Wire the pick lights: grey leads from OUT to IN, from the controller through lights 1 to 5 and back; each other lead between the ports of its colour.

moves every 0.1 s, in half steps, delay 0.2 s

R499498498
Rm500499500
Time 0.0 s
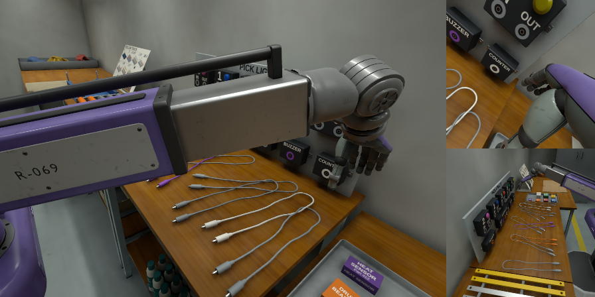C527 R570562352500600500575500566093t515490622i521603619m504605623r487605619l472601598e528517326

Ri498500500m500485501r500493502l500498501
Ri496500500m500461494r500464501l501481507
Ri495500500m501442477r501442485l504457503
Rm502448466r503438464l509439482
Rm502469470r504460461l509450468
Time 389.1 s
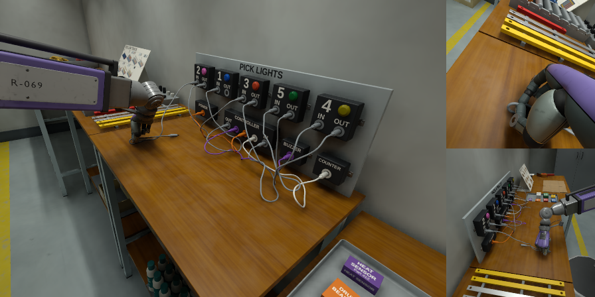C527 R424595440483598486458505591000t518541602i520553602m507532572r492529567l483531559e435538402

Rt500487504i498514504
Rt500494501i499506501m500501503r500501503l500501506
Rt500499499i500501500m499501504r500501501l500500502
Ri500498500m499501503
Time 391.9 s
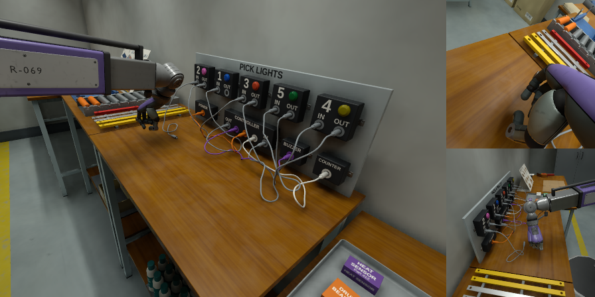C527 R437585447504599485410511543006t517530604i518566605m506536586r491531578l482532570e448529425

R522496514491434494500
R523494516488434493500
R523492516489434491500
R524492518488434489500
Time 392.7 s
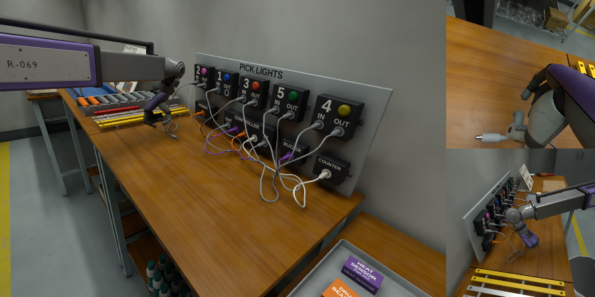C527 R447584455530595487412521457006t517530604i518566605m506536586r491531578l482532570e445528453

R522496514495460489500
R524498515498476494500
R526500517
R519500511
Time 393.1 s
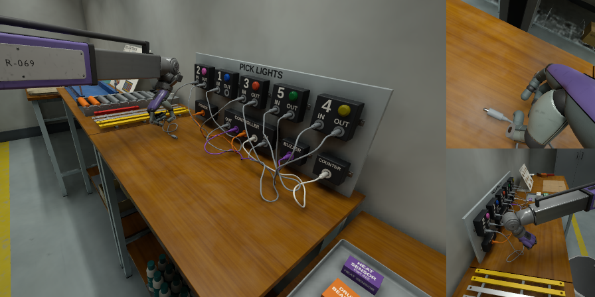C527 R451583458539592492429525435006t517530604i518566605m506536586r491531578l482532570e440528459

hold
hold
R501498497
hold
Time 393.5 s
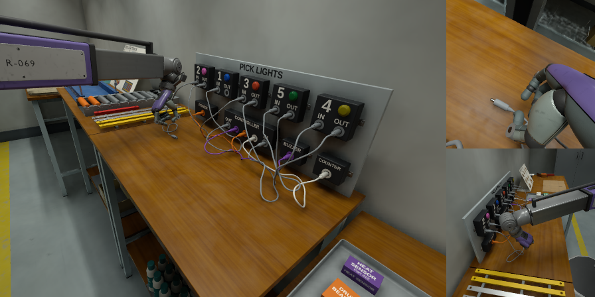C527 R454583460539592493429525434006t517530604i518566605m506536586r491531578l482532570e442529461

R504506492t500503500i500497499
R513518484499502498500t501504499i501495498m500500499r500500498l501500499
R520532477t500501501i500499500m500501500r500500499l501500500
R524542474501504497500t500501500i500498500
R517544479t500506498i501493497m500499498r500499497l501500498
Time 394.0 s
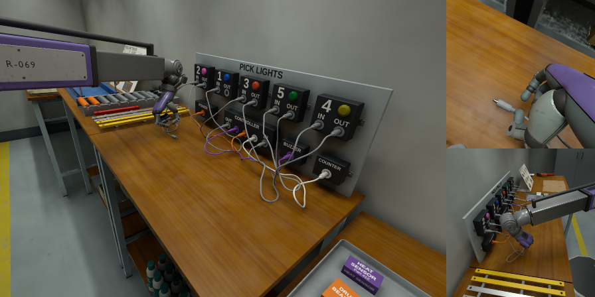C527 R456587458540591492429525435002t518533603i518562604m506536586r491532578l482532570e444532459

R510538486t500499500i500499500m500500501r500499500l500501501
R504532492t500499501i500502501m500500501
R502526496r500500501
R501518497
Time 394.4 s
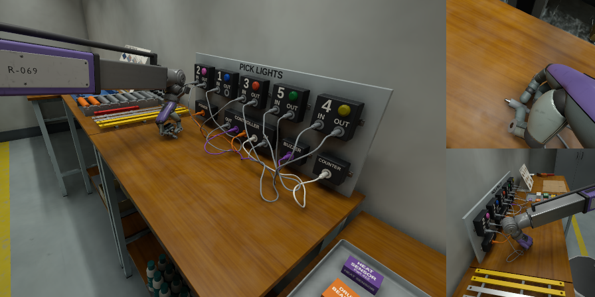C527 R459595455541591492428526436000t518533603i519561604m506536586r491531578l482532570e446539457

hold
R502508499t500502500i499500502
Rt500505500i500498502
Ri500498502
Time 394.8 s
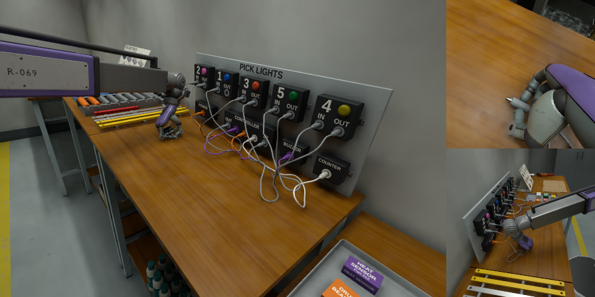C527 R458597455540591492428526436000t517533604i519559602m506536587r491531578l482533570e446540457

Rt500506497i500498501m500500499r500500499l501500500
Rt502516490i502489494m500499496r500499496l501499497
Rt503525481i504482486m500498496l501499496
Rt504526480i505480484m500498496r500499496l502499496
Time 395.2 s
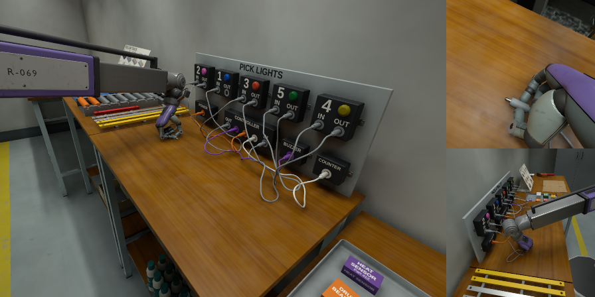C527 R458597455540591492428526436000t517535604i519557602m506536586r491531578l482532570e446540457

Rt504527480i505479484m500498496r500499496l502500496
Rm500498496r500499496l502500496
Rm500499496r500499496l501499496
Rm500499496r500499496l500499496
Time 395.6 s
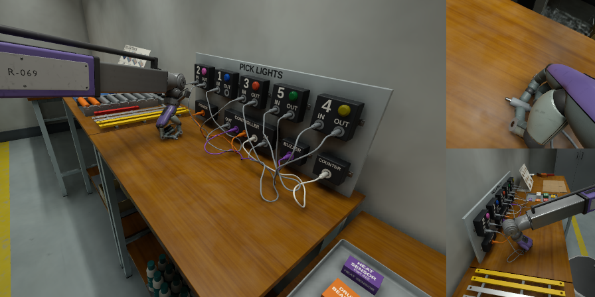C527 R459597455540591492428526436000t518537604i520557601m506534581r492530573l483532564e446540457

Ri505479483m500499496r500499496l500499496
Rm500499496r500499496
Rm500499496r500499496l501500497
Rm500499496r500500496
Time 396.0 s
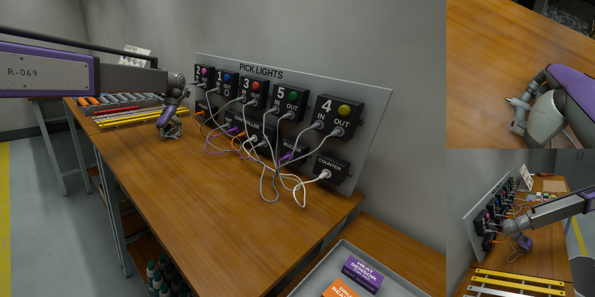C527 R459597455541591492428526436000t518537604i520557602m507532576r492528569l483530559e446540457

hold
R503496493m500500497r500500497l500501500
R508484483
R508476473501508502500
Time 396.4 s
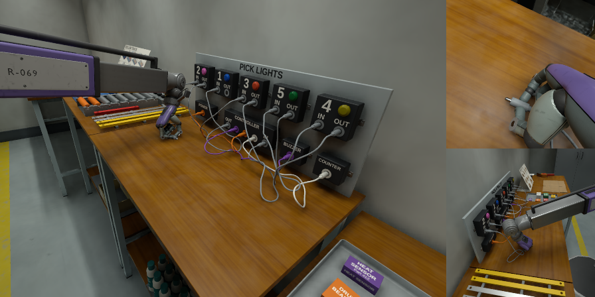C527 R459597455541591492428526436000t517537604i520557602m507532572r492528566l484531557e446540457

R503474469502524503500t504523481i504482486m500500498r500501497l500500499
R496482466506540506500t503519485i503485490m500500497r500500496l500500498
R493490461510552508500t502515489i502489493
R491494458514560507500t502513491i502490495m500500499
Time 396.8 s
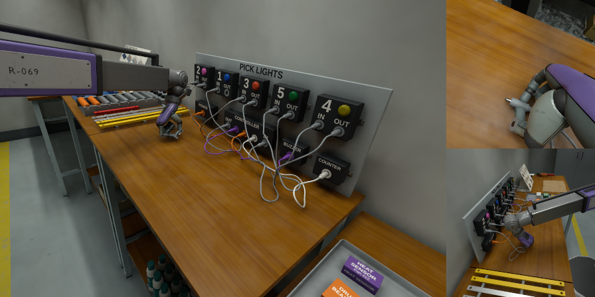C527 R459593450538592488420526446000t517537605i520557602m507532569r492528564l483531555e450537451

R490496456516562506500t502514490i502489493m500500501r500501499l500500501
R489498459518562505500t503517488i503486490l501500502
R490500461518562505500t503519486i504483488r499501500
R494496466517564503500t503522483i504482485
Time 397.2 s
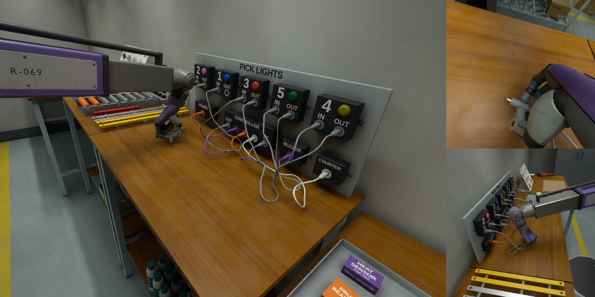C527 R457593442528595484405526485000t517537605i519557603m507532569r492528563l483531555e456535436

R497490471514564503500t503524481i505480483
R500484476510564501500t504526479i506478481
R504482481507564500500i506478480l500500501
R506480484507564500500r500500499
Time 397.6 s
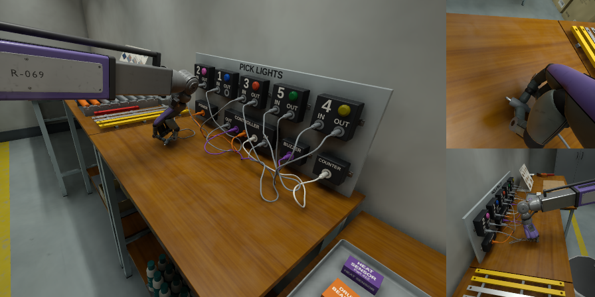C527 R456592436520597483407524529000t518537605i519557603m507532569r492529563l483531556e459533420

R509478484506564501500i506478480
R510476486506564501500
R509476489503564501500
R510474491503564501500
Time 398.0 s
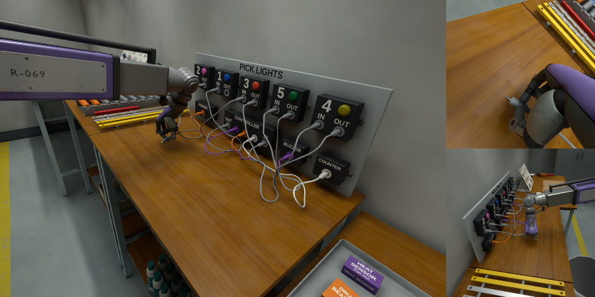C527 R457588434511597479428522566000t518537605i519557603m507532569r492529563l483531556e459529409

R512472492503566501500
R514470493504566502500t504527477i506477480l501500501
R516470494502566503500
R517468496502564503500
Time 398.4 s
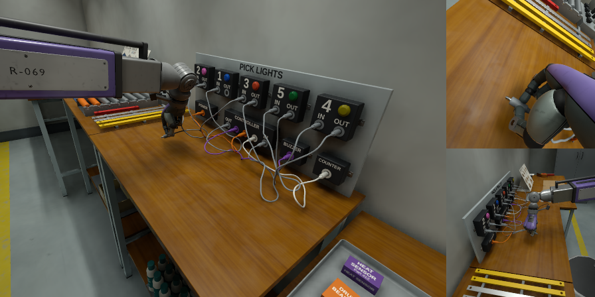C527 R459583432501598478462520590000t519537605i519557603m507532569r492529563l483531556e457525400

R516468499502564503500
R516468499502564503500
R517468500503566505500
R520468501503566505500
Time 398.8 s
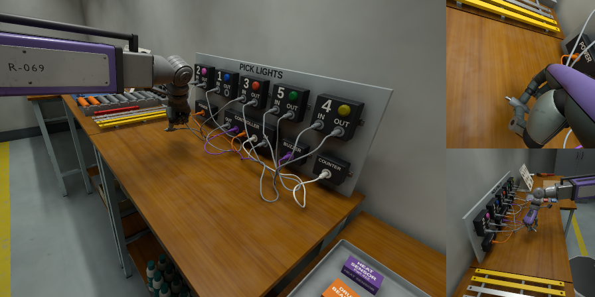C527 R462577433489598482503519598000t519537605i519556603m507532569r492529564l483531556e454521395

R521466503503566505500
R521466503505564504500
R521466505505564504500
R521468505506564506500
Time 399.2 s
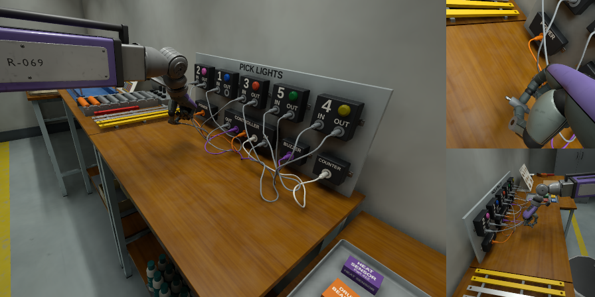C527 R465571434479597491544517588000t519537605i519557603m507532569r492529564l483531556e450516393

R523468509508564504500
R523468509508566504500
R524470510508566504500
R526470514509566503500
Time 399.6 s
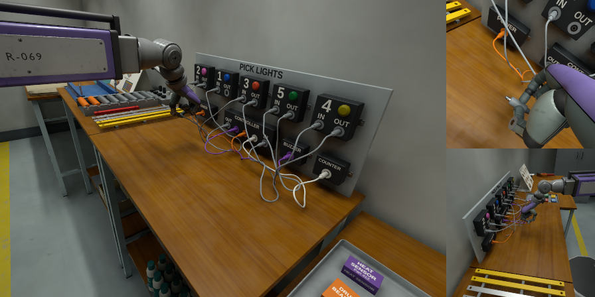C527 R470565436475597506576516562000t519537605i519557603m507532569r492529564l483531556e447512393

R527470515510564501500
R527472515510564501500
R527474518510564501500
R531476520510566501500
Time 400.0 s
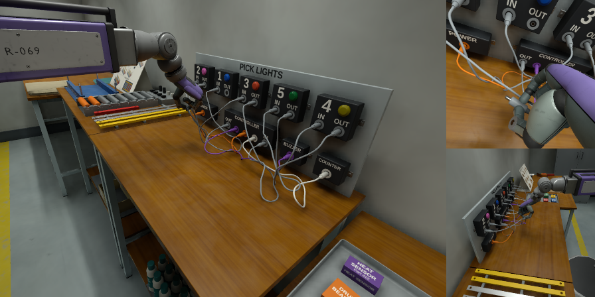C527 R475559440479595521595515526000t519537605i519556603m507532569r492529564l483531556e444509398

R533476524512566499500
R535478527513566498500
R538480528514564495500
R539482529513564494500
